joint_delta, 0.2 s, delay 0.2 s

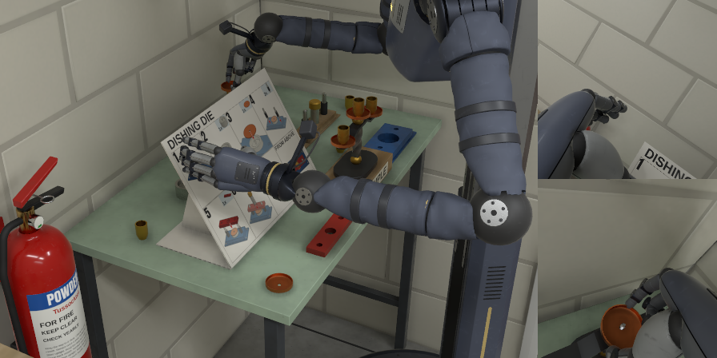R joints -11 30 10 107 -1 -76 85, 441 -490 155, 30 7 -95, 22 -98 0, 33, tips 15 14 124, 15 80 125, 7 45 63, -10 43 56, -22 41 51. L joints -9 42 -23 113 19 7 82, 476 133 303, 36 -91 -18, -90 -29 -32, 96, tips 15 12 123, 21 -106 124, 4 -106 125, -13 -107 122, -28 -104 102. Torso joints 943. Base. Camera 447 1399 989, -4 -86 -51, -100 6 -2

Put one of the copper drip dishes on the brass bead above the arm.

R500500500499500500500506t500496500i500503500m500499506r500498504l500499503 B500500500
